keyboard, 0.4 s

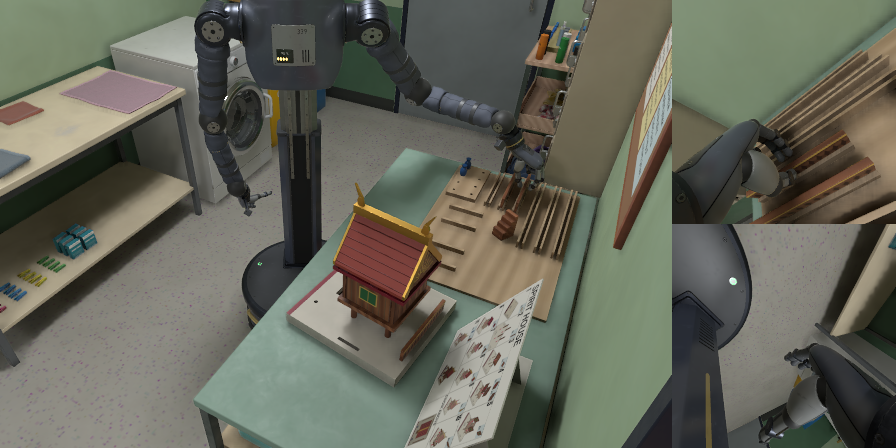R -298 1264 1755, 65 39 65, -66 71 24, 96, tips 15 -12 123, 21 106 124, 4 106 125, -13 107 122, -28 104 102. L 627 934 1392, 6 100 -3, -88 7 47, 17, tips 15 -31 124, 24 -63 125, 6 -63 125, -10 -40 66, -22 -39 60. Base. Camera 1821, 1 62 78, 100 -1 0

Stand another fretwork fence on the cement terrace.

L> f8
